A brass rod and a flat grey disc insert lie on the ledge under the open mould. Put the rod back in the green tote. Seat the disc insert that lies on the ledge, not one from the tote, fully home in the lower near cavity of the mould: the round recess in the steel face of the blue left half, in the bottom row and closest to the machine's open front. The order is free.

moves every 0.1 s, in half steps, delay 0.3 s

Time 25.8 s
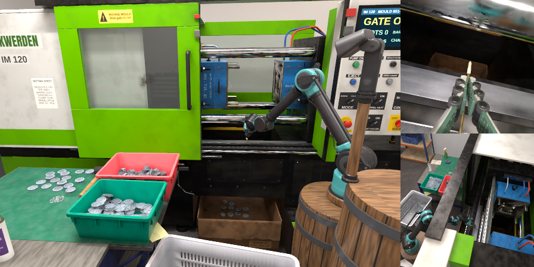C518 R585650701506563577600500492002

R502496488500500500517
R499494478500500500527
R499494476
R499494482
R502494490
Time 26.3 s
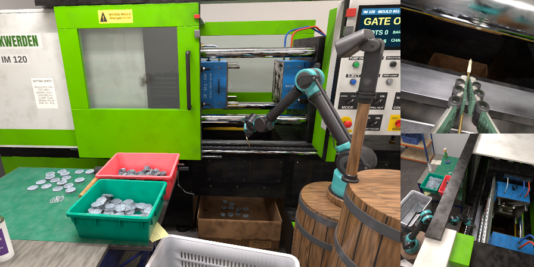C518 R585650699506563577600500492002

hold
hold
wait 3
R504514506500500502497
R506530512
R509534516500502500500
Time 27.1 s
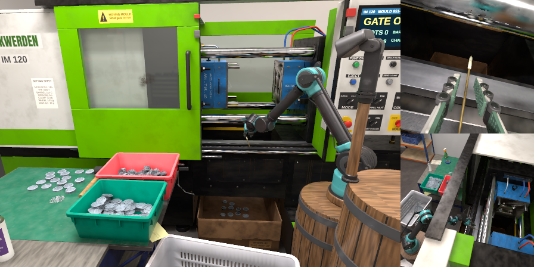C518 R585649696506563577600500492029

R507528514
R504522510
R504518508
R502514508
R502512506
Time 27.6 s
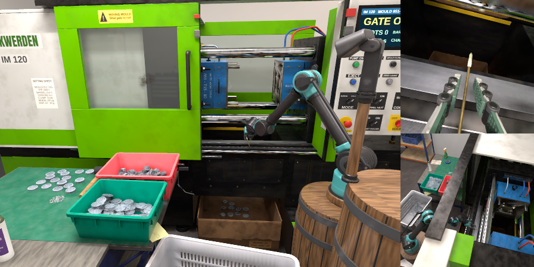C518 R586657700507563577600500492026

R502506502
R502502500500500500490
R502502500500500500490
R502502500500500500490
hold
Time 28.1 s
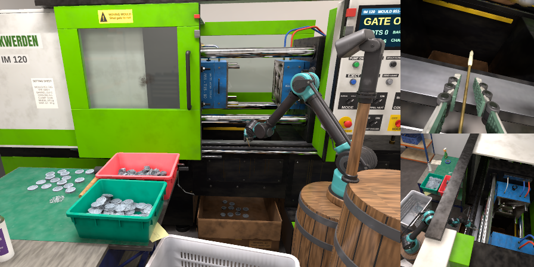C518 R586660701507563578600500492026

R502502500498500500490
R502502500498500500490
hold
hold
R502500500500500500497
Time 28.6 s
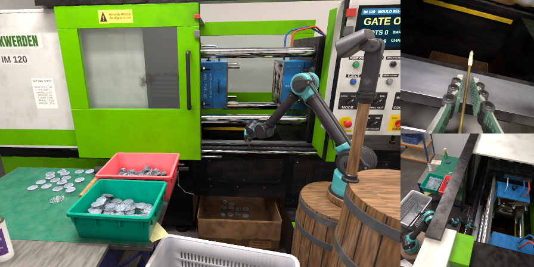C518 R586661702506563578600500492010

hold
hold
hold
R502486498
R502470496
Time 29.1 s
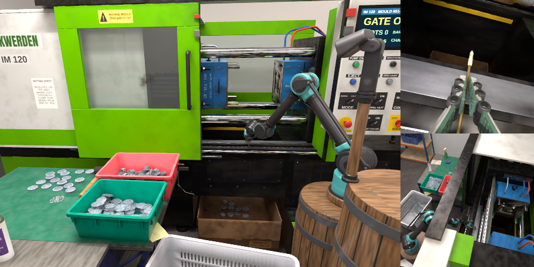C518 R586661702506562578600500492005

R502458492
R500454490
R500460490
R502470492
R502482494
